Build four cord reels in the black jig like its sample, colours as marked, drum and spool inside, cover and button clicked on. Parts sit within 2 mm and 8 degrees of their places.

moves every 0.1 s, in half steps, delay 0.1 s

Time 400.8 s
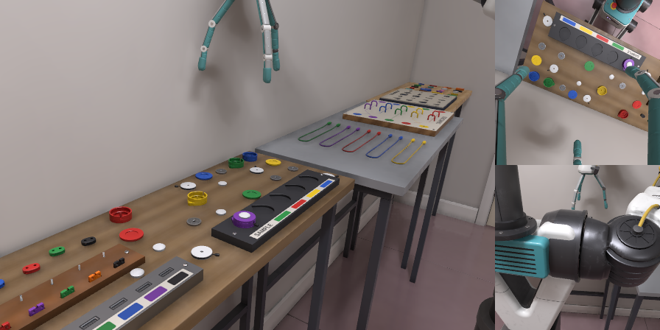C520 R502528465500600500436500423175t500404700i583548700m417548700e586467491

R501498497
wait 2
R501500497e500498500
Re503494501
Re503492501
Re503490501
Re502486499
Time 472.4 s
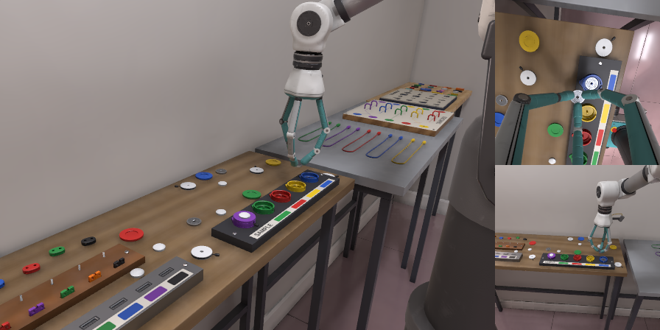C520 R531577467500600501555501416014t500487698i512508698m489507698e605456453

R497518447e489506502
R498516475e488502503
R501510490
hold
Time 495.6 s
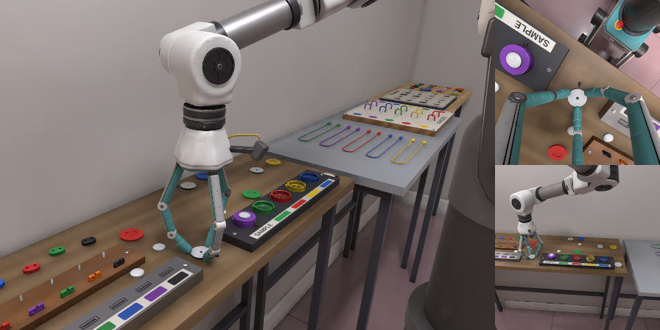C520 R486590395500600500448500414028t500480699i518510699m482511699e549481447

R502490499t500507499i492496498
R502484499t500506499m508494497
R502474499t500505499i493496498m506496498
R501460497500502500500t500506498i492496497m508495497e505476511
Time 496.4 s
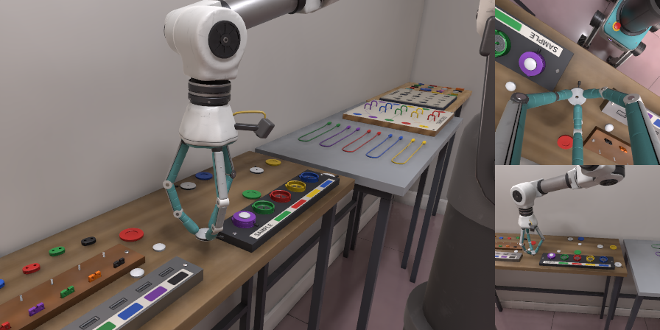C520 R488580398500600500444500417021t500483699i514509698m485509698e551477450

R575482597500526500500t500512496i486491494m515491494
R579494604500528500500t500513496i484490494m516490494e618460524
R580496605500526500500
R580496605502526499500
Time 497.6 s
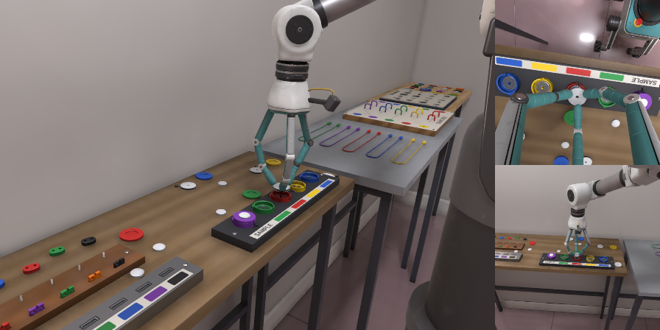C520 R521580442500600500417500444021t500484698i514509698m486509699e597462454

hold
hold
hold
R500504496
R498508497
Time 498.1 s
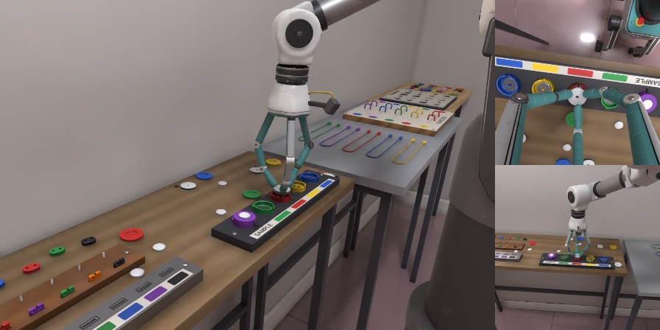C520 R521581443500600500417501445021t500484698i514509698m486509699e597462454

R498512497
R499512498
R501510497
R501508497
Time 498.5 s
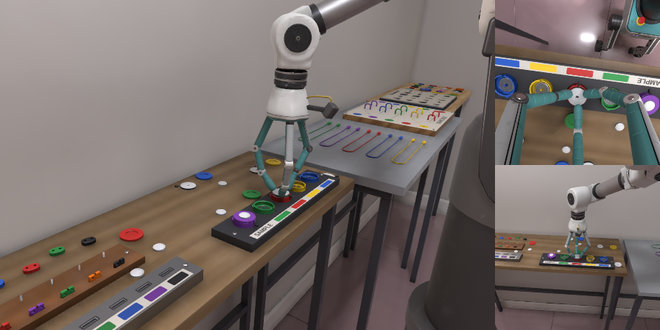C520 R521583443500600500417501445021t500484698i515509698m486509699e596463454

R501504497
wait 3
Rt500511496i486492494m514491494
Rt500504499i494496498m506496498
Rt500496500i502501500m497501500
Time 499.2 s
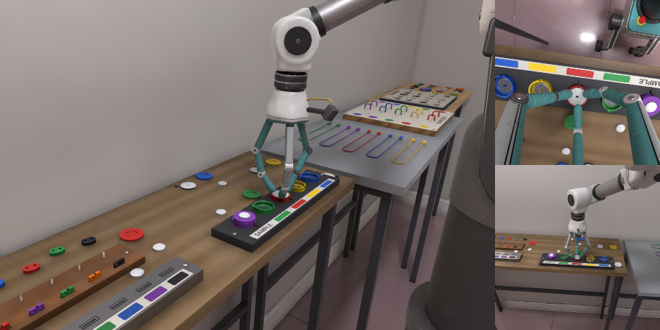C520 R521584443500600500417501445021t500484698i515509698m486509698e595464454

Rt500493501i505503501m494503501
Rt500493501i506504501m493503501
Rt500493502i507505502m493503502
R502494496t500498501i507504502m498501501
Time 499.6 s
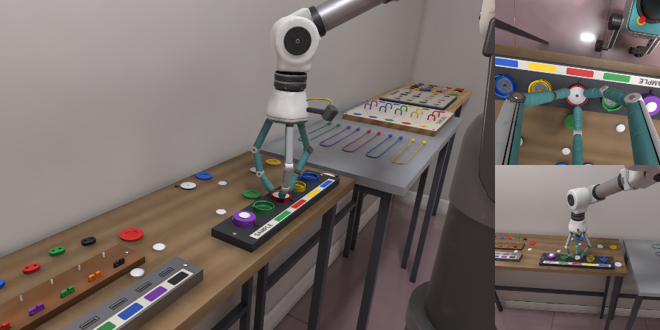C520 R521584443500600500417501445030t500477699i517509698m481511699e595464454

R502484496500496500500t500501500e508486502
R499472506498482501500i501500500m501500500
R496462519500458500500i498499500
R490462540500432500500
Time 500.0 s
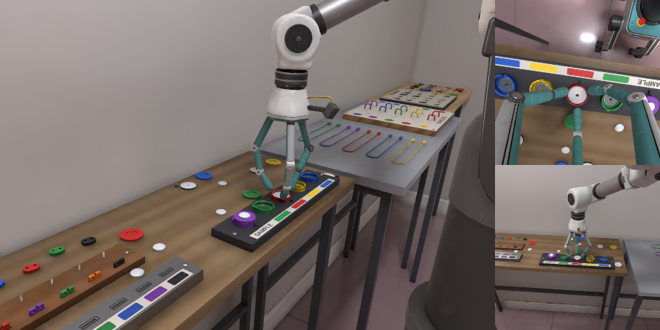C520 R521582443500600500418500442037t500476700i523513700m479512700e596462455

R484472560500412500500
R481482577500398500500
R479492585500392500500
R478494588501390502500
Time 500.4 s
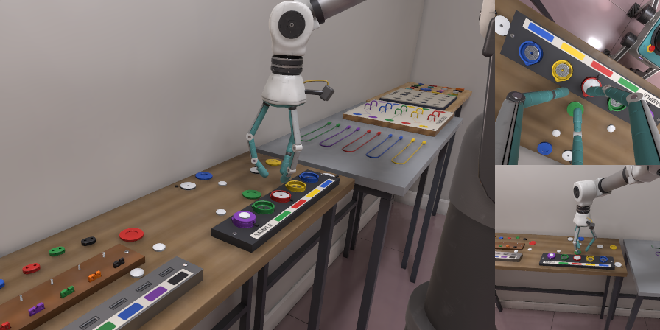C520 R519577452500600500451500413035t500476700i521512700m479512700e596460455

R478496588501390502500e477496505
R478496588501390502500
R478496588503388501500
R478498588502388499500
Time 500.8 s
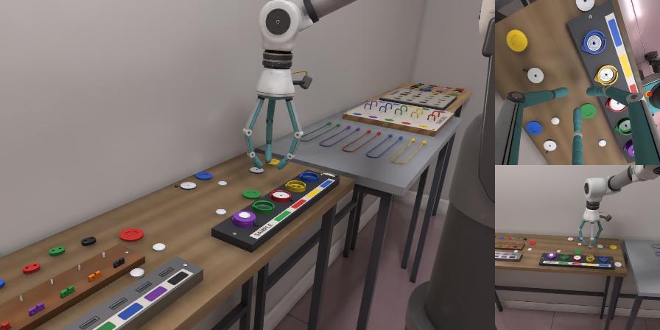C520 R515577467500600500510500401035t500476700i521512700m479512700e592460456

R478498588502388499500
R481504581500396500500
R485514565501408502500
R491522544501430502500
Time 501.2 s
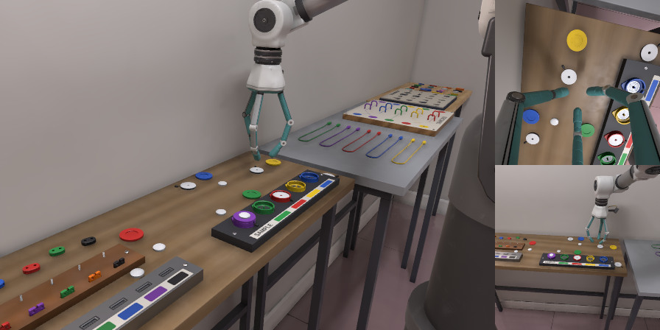C520 R512577482500600499566499425035t500476700i521512700m479512700e586462456

R495522522503458501500
R498518508
hold
hold
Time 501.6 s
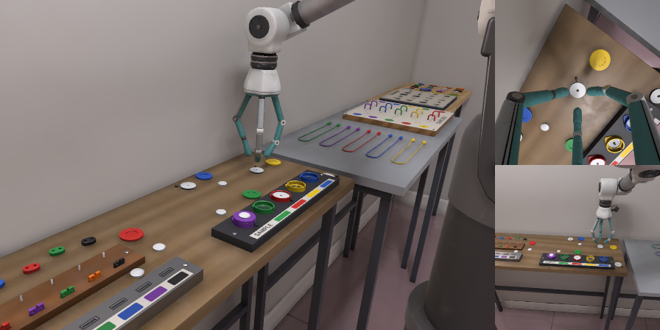C520 R510581488500600500586500449035t500476700i521512700m479512700e582465456

hold
hold
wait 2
R500506496t500497500i502501500m498501500
R500514496
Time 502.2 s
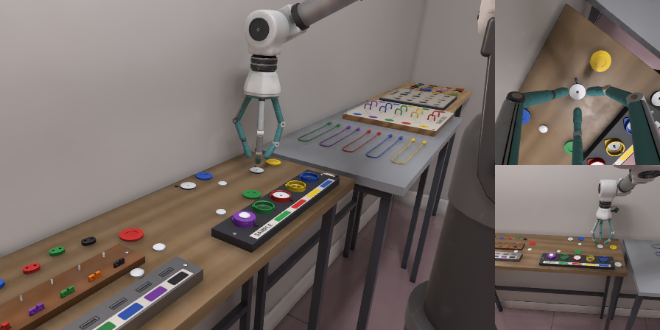C520 R510582488500600500586500449035t500476700i521512700m479512700e582465456

R500522496
R501524497
R501524497
R502524496
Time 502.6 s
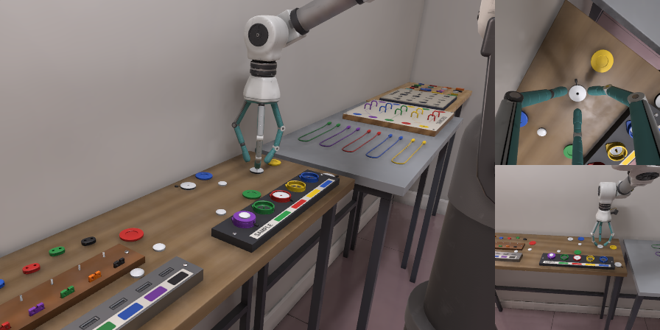C520 R510585488500600500586500449040t500474700i523513700m477513700e581467456

R502520496
R501514497
hold
R500502496
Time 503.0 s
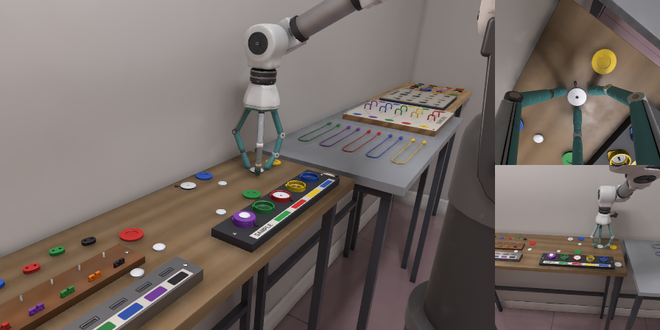C520 R511589488500600500586500449040t500473700i523513700m477513700e579469455

Rm499500500
hold
Ri501500500m499500500
hold
Rt500506500i495497500m504497500
Ri496497500
Rt500506500i495497500
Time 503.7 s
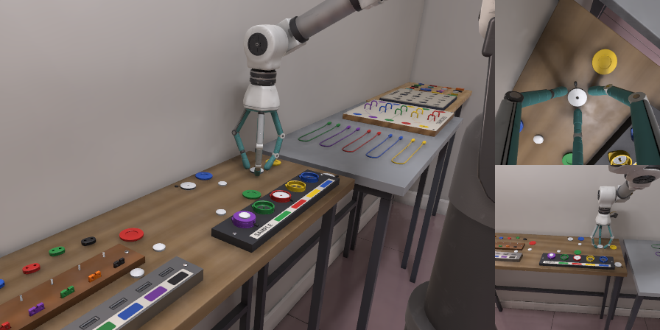C520 R510589488500600500586500449039t500475700i523513700m478513699e579469455

Rt500506500i495497500m504498500
Rm504497500
Rt500503499i496497499m504498499
Rt500507497i490494496m509494496
hold
R501498497i491495497m508495497
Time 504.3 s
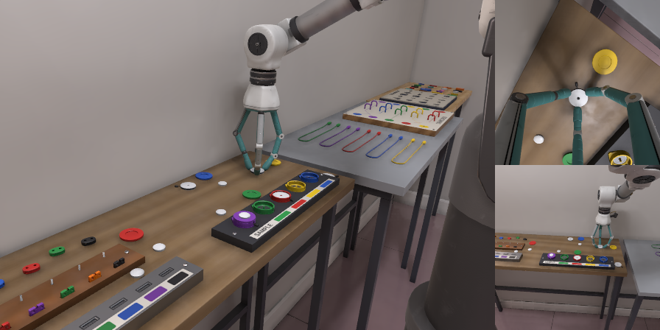C520 R510589488500600501586500449028t500481700i519511700m482511699e579469455

R502494496m508496498
R502492496
R502484496t500504499i493496498m508496498
R500474496500504500500t500506498i491495497m509495497
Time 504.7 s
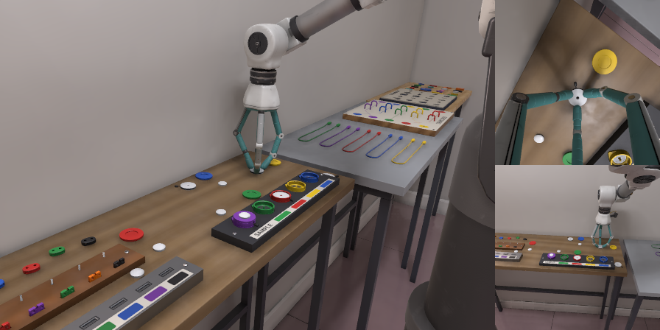C520 R510589488500600500586500449021t500485698i515509698m484509698e580469455

R500464496500510500500t500507498i490494497m510494497
R504458495500530500500t500508497i488493496m511494496
R509452492500554500500t500509497i487493495m513493495
R522452486500582500500t500510497i486492495m514492495
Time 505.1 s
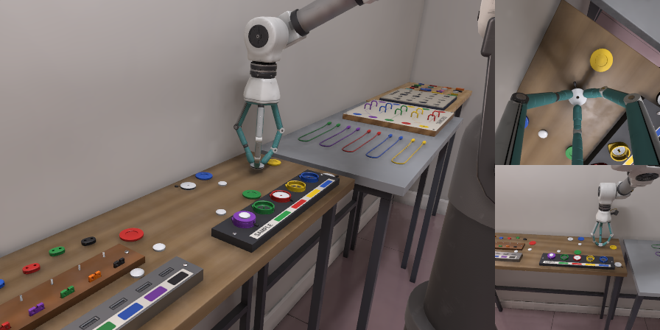C520 R510585488500600500583500444021t500485698i515509698m485509698e581466456

R535456477500602500500t500511496i484491494m515491494e546470501
R549466468500614500500e552470500
R557480463498618501500
R562490460498620501500
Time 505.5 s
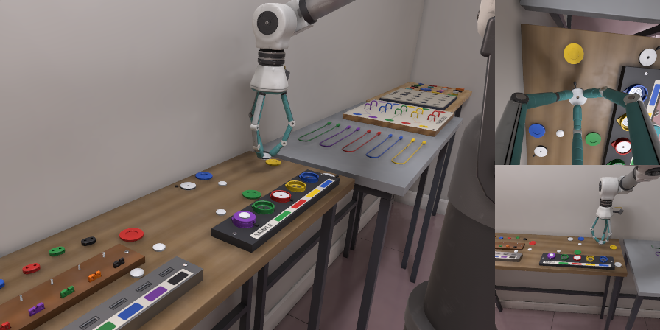C520 R515578485500600501545500411021t500485698i515509698m485509698e588461456

R564496459498622501500
R564496459500622500500
R562496460499622498500
R564498459499622498500
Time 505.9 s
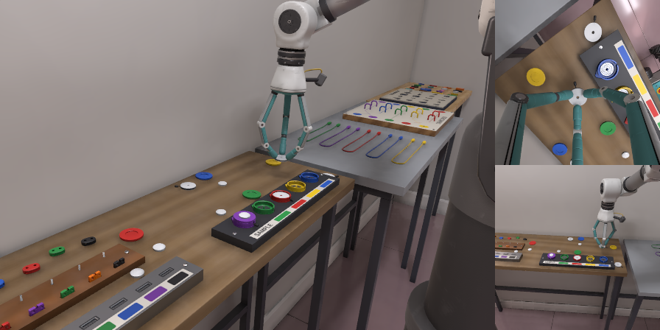C520 R525577479499600500478500402021t500485698i515509698m485509698e599458455

R565500460499622498500
R559502462500614500500
R549508468500598500500
R532512477498574501500
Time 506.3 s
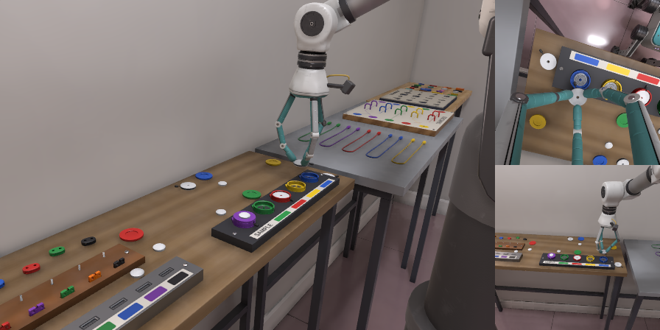C520 R536577473500600500422500438021t500485698i515509698m485509698e608456452

R517516486498544501500
R507514493500522500500
hold
hold
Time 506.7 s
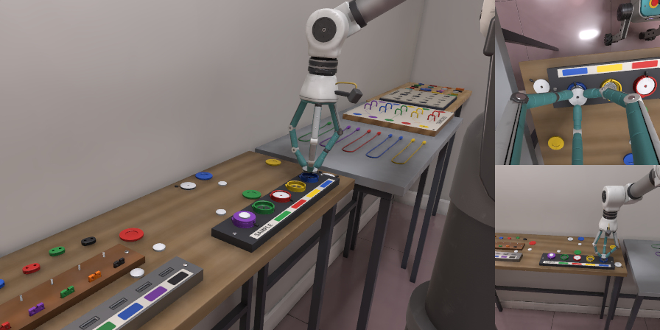C520 R540580470500600500406500466021t500485698i515509698m485509698e611456451

hold
hold
R501502497
R502508499
R502512499
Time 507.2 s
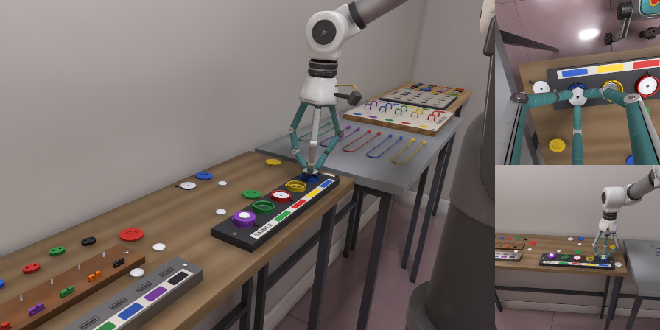C520 R540581470500600500405500468021t500485698i515509698m485509698e610456451

R501512497
R501510497
R500506496
R501504497
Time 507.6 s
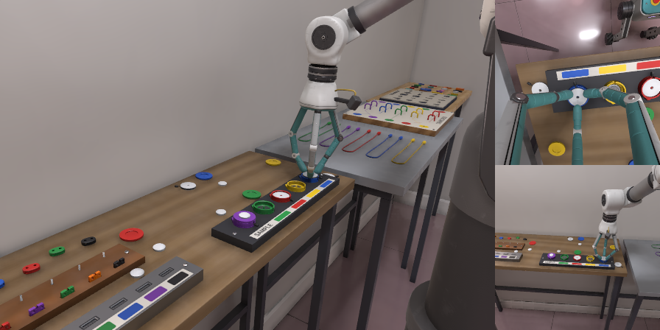C520 R540583470500600500405500468021t500485698i515509698m485509698e609457451

hold
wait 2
Rt500507498i489494496m511494496
Rt500498500i498499499m502499499
Rt500493502i504502501m496503501
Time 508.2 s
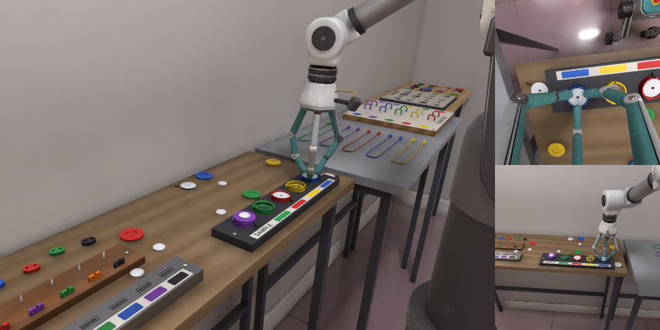C520 R540584470500600500405500467021t500485698i515509698m485509698e609457451

Rt500492502i505503501m495504501
Rt500491502i506504502m494504502
Ri506504502m494503502
Rt500499500i507504502m499500501
